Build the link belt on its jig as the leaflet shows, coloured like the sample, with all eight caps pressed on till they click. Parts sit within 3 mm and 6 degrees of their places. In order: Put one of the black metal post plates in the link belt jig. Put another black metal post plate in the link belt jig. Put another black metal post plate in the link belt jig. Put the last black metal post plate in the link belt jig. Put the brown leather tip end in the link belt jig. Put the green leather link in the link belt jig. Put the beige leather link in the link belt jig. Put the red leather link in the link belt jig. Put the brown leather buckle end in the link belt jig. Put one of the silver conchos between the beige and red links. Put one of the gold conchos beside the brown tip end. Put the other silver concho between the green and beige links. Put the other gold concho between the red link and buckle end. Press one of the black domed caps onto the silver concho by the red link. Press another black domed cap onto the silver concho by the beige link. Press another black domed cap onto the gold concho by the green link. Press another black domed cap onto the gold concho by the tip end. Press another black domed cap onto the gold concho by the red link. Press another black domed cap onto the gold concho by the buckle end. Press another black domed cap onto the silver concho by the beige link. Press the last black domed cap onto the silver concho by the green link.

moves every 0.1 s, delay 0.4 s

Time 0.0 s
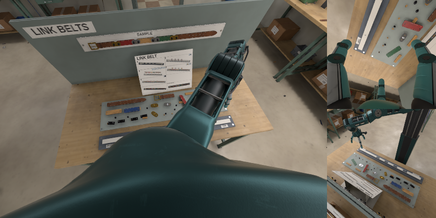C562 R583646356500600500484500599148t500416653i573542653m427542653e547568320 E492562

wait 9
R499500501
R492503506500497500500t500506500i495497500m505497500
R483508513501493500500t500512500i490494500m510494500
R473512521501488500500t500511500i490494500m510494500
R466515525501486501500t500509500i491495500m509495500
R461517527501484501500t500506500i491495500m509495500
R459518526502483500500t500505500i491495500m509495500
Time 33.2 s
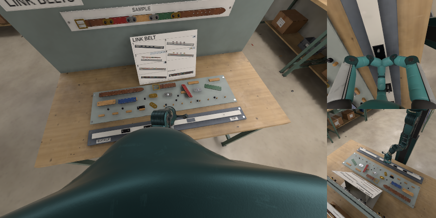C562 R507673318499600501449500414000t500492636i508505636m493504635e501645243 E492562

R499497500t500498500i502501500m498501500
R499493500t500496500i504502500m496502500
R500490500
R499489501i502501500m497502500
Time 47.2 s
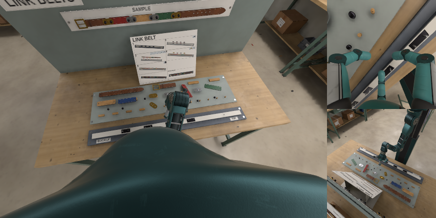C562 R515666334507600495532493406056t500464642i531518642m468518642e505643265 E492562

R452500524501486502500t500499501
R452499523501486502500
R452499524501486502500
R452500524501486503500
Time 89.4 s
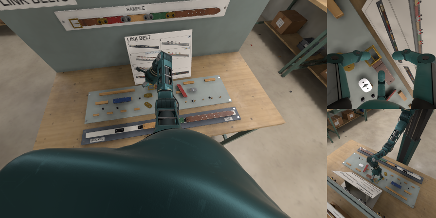C562 R484663392490591541573479565057t500463641i532518641m468518642e505613314 E519562

R533500500506451480500
R533501500506451480500
R533502496506451480500
R532501492504451481500
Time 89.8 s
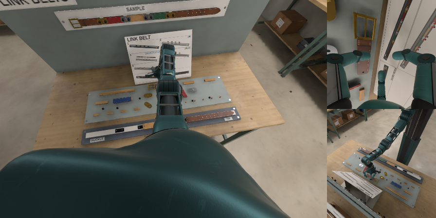C562 R496663398485590542509459591057t500463641i532518641m468518642e507598324 E519562

R531503480499451485500
R530504471493450488500
R528507466487450493500
R526508469484452497500
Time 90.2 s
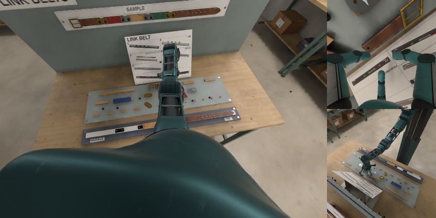C562 R510663397481591538439459568057t500463641i532518641m468518642e509602321 E519562

R523511480487458501500
R519512492492465503500
R514510499497476502500
R509507502501486501500
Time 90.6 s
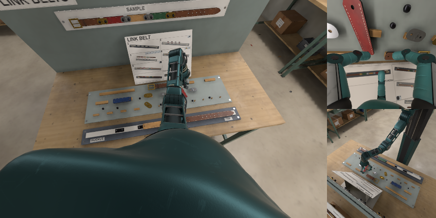C562 R522665387477596515404475512057t500463641i532518641m468518642e513612315 E519562

R504504502502493501500
R501502501
hold
R500501500500500500500
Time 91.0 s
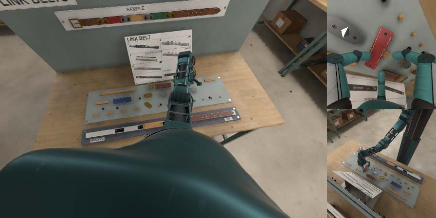C562 R530669381474596489410472467057t500463641i532518641m468518642e519609316 E519562

hold
hold
hold
R499504499500501501500
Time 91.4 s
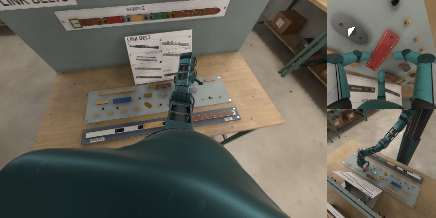C562 R531670382474596489413471461057t500463641i532518641m468518642e519609316 E519562

R498509498
R497512498499501501500
R497511499
R497507500
R497507499t500499502
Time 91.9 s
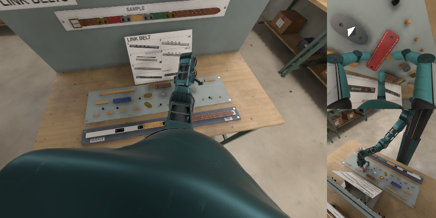C562 R531671381473596489413471461057t500463641i532518641m468518642e520609316 E519562

hold
R497506498t500500501i497498496m503498496
R497506498t500503497i495497495m505497495
hold
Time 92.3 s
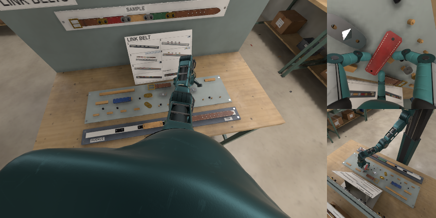C562 R531674381473596489412470462055t500465640i532518641m468518642e519609317 E519562

Ri496498498m504498498
Rt500496503i496498499m504498499
Rt500498503i499499499m501499499
Rt500501502i497498498m503498498
